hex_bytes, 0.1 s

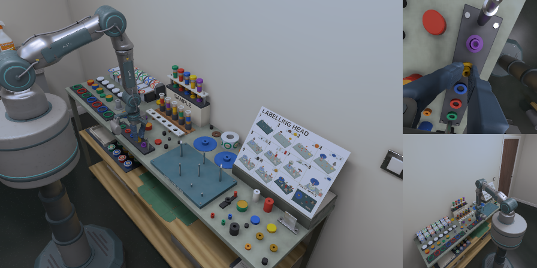R -325 1007 1294, 0 100 0, -75 0 -66, 15. Base. Camera 1902, 1 60 80, 100 -2 0

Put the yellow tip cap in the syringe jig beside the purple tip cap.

7FC804802800800800DDA800800800
